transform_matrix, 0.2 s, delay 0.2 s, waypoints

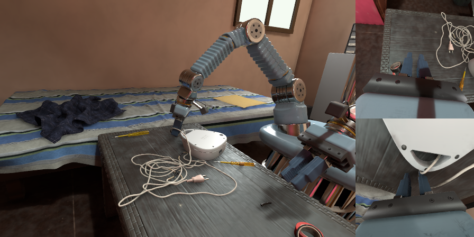R 594 -297 426, 16 -13 -98, 66 75 1, 24. L 578 202 523, 70 -12 -70, -17 -99 0, 17. Camera 964 404 763, -44 -83 -33, -89 45 6
right matrix: -0.733 0.661 0.160 0.594 0.648 0.750 -0.130 -0.297 -0.206 0.008 -0.979 0.426; gripper: 0.024
left matrix: 0.694 -0.170 0.700 0.578 -0.120 -0.985 -0.121 0.202 0.710 0.000 -0.704 0.523; gripper: 0.017

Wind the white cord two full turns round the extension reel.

right matrix: -0.733 0.661 0.161 0.594 0.648 0.750 -0.132 -0.297 -0.208 0.008 -0.978 0.448
left matrix: 0.692 -0.165 0.703 0.578 -0.117 -0.986 -0.117 0.202 0.713 -0.001 -0.701 0.523
